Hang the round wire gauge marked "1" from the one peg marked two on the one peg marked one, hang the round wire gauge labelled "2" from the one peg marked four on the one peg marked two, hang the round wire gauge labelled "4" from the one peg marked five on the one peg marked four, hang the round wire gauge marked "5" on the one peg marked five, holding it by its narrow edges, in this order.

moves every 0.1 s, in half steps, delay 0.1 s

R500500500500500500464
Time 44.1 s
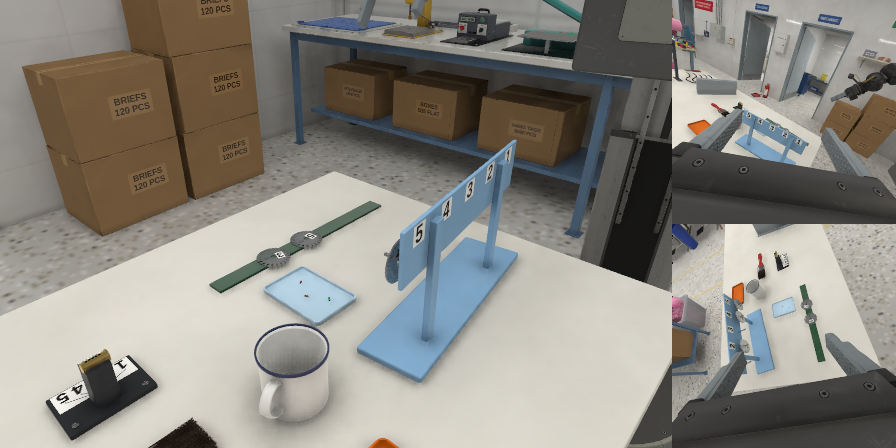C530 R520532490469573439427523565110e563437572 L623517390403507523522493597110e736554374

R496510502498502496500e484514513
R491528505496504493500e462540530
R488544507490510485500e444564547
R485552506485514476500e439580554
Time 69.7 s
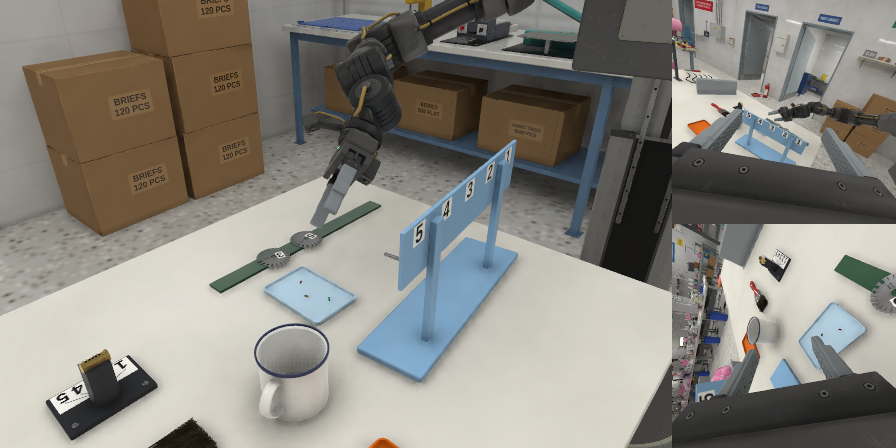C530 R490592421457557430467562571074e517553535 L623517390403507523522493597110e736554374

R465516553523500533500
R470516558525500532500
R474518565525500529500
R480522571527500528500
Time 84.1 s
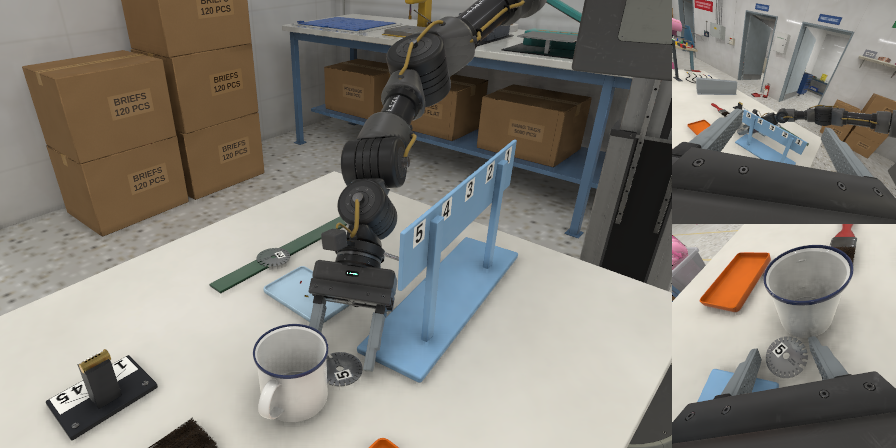C530 R498622374480564426403500526067e533552479 L623517390403507523522493597110e736554374

R500504500
R500506500
R500506500
hold
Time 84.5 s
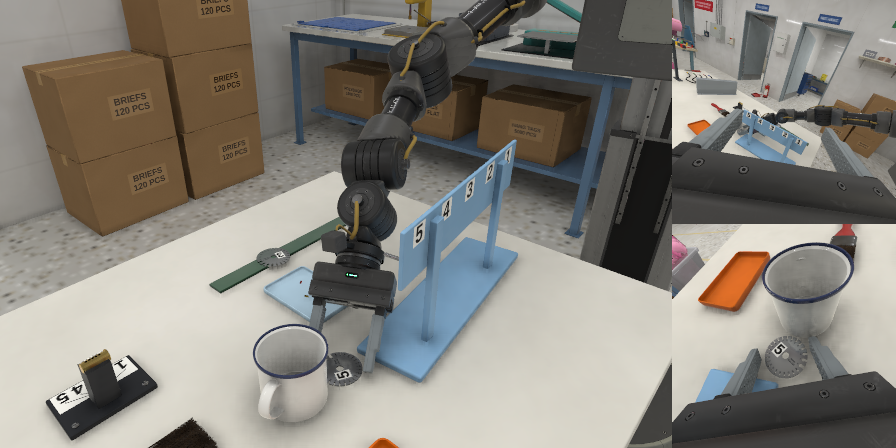C530 R497623374480564426403500526067e534552478 L623517390403507523522493597110e736554374

R501502502
R500502500
R500502500
hold
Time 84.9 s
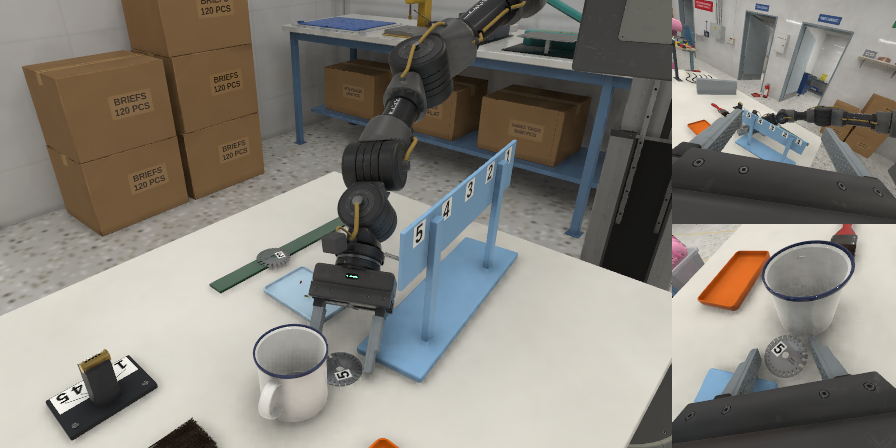C530 R498623374480564426403500526067e534552478 L623517390403507523522493597110e736554374

hold
hold
R500502500502500499497
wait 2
R500502500500500500497
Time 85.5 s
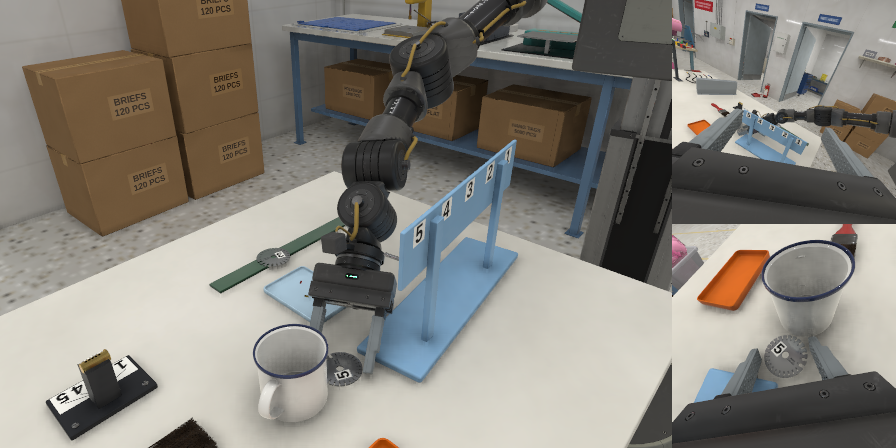C530 R498623374480565426403500526064e534552478 L623517390403507523522493597110e736554374

hold
R500502500500500500497
hold
hold
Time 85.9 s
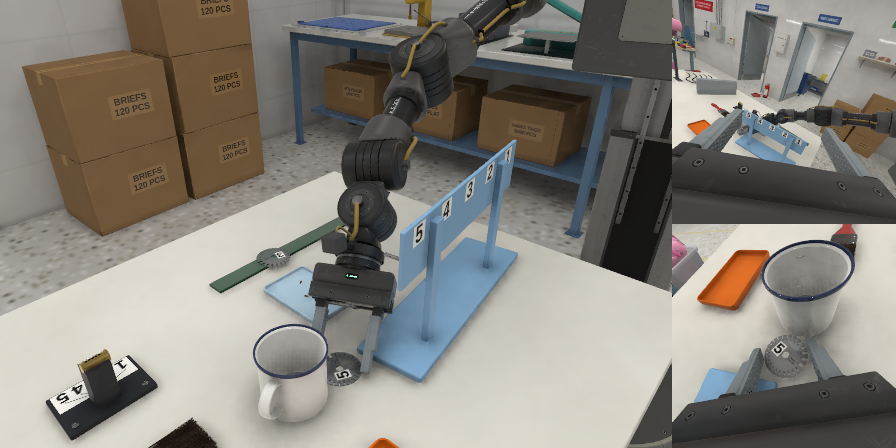C530 R498623374480565426403500526060e534552478 L623517390403507523522493597110e736554374

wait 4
R503496501500500500497
R504492503
R504482503
R501476506
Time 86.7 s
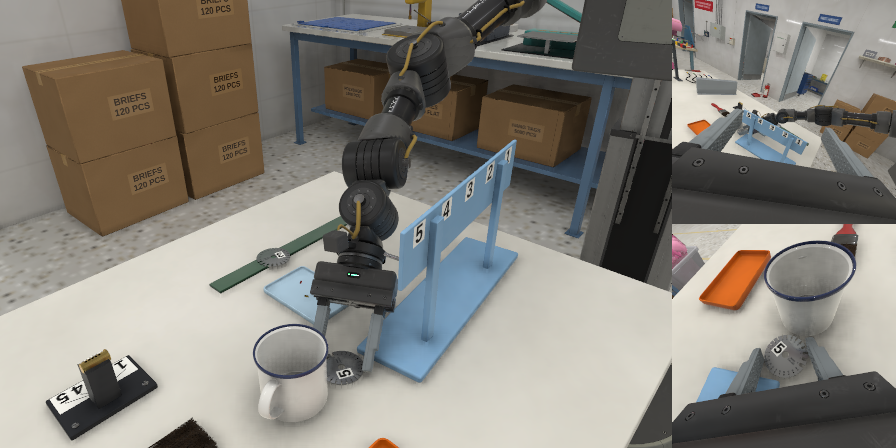C530 R498622374480565426403500526059e532551480 L623517389403507523522493597110e736554374

R500474509499500498500
R496476518500502496500
R491474533499506487500
R485472547499512478500
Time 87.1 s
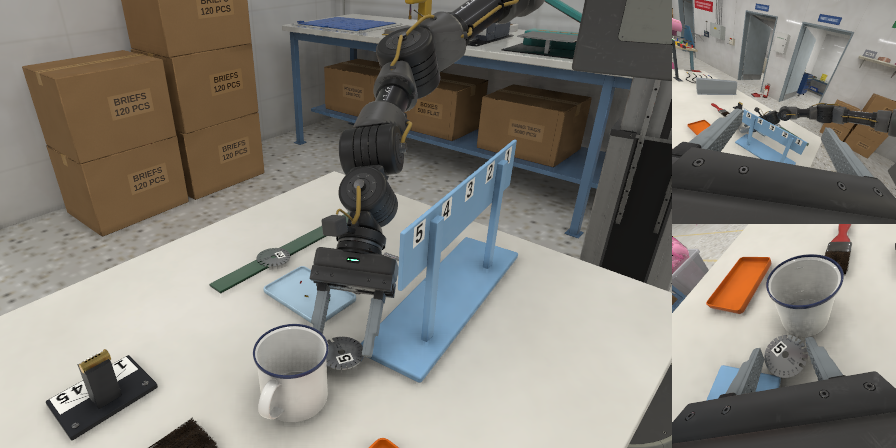C530 R498618377481565426404502527059e529550483 L623517389403507523522493597110e736554374

R481470556498516471500
R482468558498518467500
R485466552499518464500
R491464542500518463500
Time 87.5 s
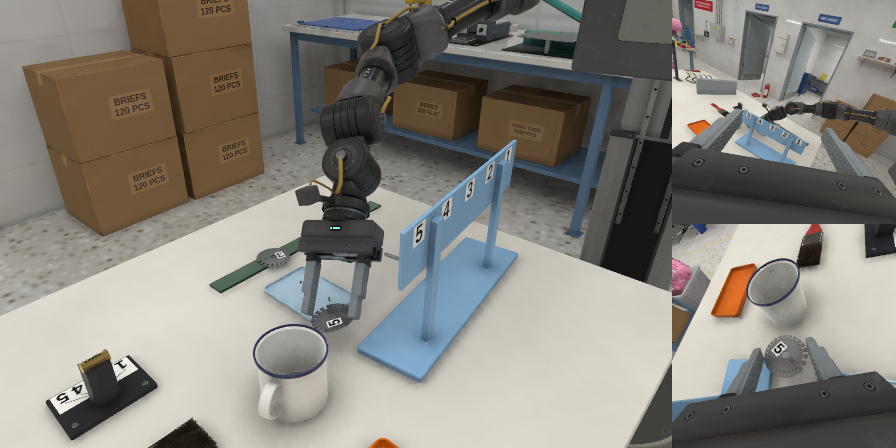C530 R494611388486567427410522538059e521547495 L623517390403507523522493597110e736554374

R494464531499518464500
R498464526499518464500
R501466522499520464500
R502464517499520464500
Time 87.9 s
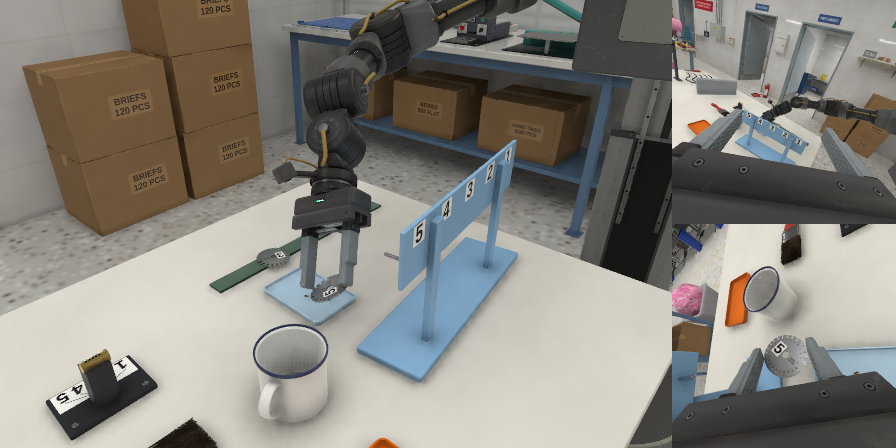C530 R493604395494569428424543548059e517544502 L623517389403507523522493597110e736554374

R505468513500518466500
R508468507500518466500
R511470503500518466500
R513472502499518464500
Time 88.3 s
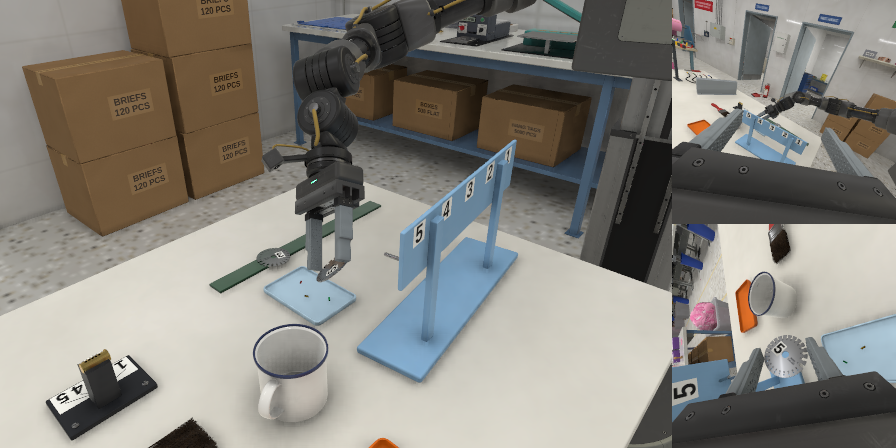C530 R495598397501569428444560557059e516542504 L623517390403507523522493597110e736554374

R516476500499518464500
R517480498500518466500
R518482495500518466500
R517482493500520466500
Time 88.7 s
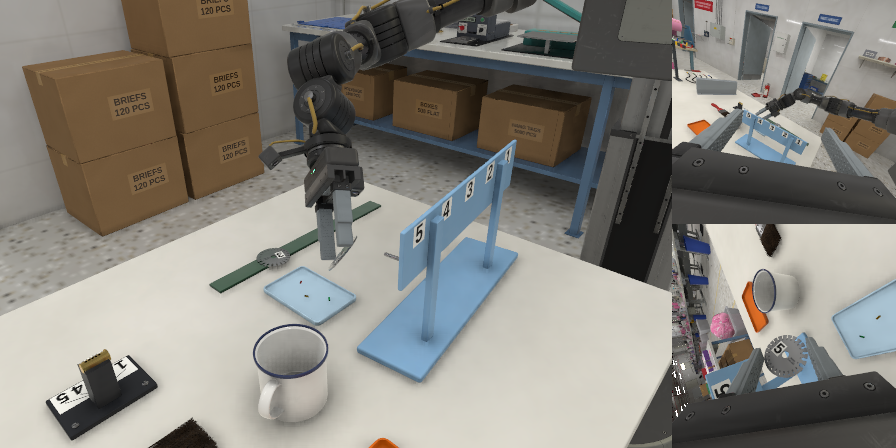C530 R498593397508568427468571563059e516541505 L623517390403507523522493597110e736554374

R518486492499520464500
R519488489497518465500
R519492489498518467500
R518492490500518466500
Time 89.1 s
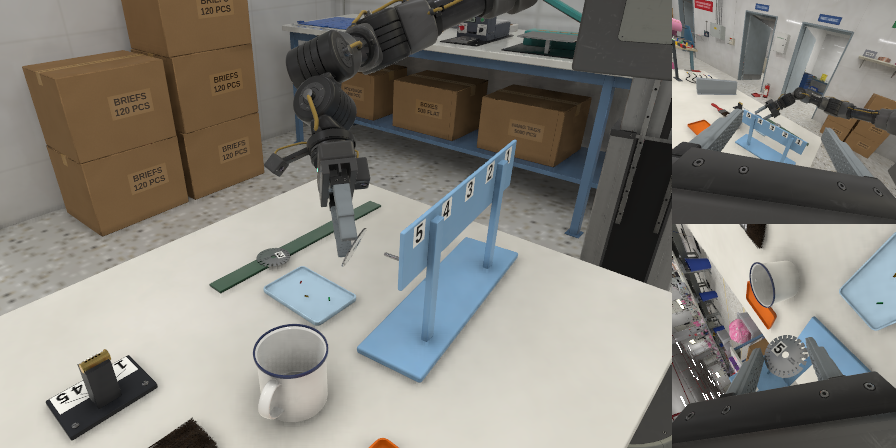C530 R502590395515564424499577564059e517544503 L623517390403507523522493597110e736554374

R518492490500518466500
R517494489500518466500
R517496489498518467500
R515496490498518467500
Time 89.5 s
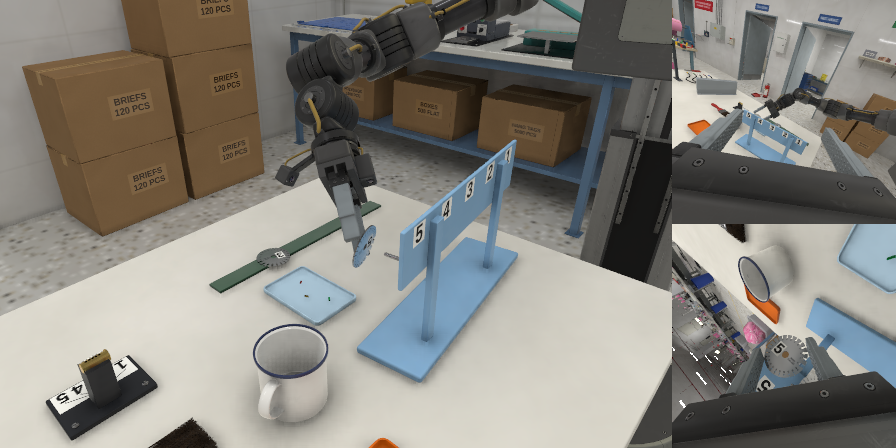C530 R505589393519560422522575563059e518546502 L623517390403507523522493597110e736554374

R514496492499514473500
R514496492498510480500
R515498490499506489500
R513500491
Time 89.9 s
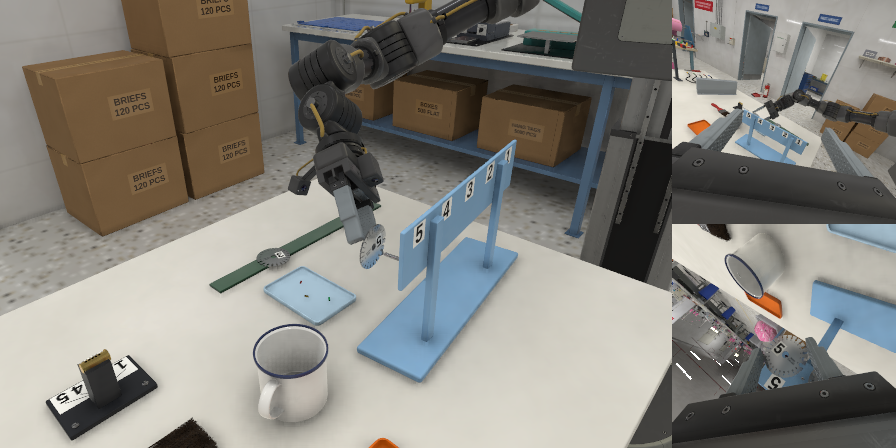C530 R508588391522555419541570559059e520549502 L623517390403507523522493597110e736554374

R508500493
hold
R501500502
hold
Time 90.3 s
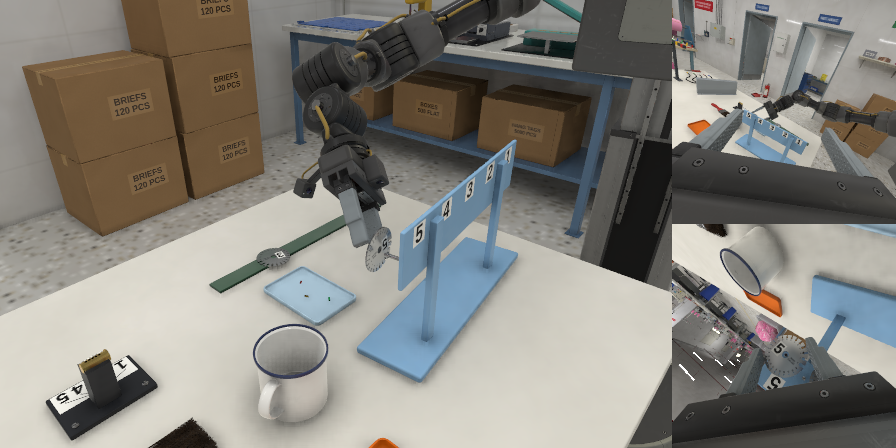C530 R509588390522555419541570559059e520550502 L623517389403507523522493597110e736554374

hold
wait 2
R507500492
R515502485
R522502481
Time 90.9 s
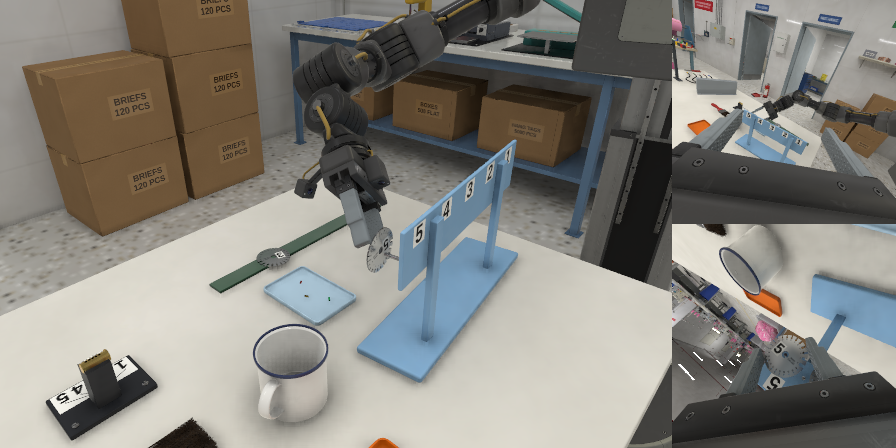C530 R510588389522555419541570559059e520550501 L623517390403507523522493597110e736554374

R523502480
R521500484
R517502489
hold
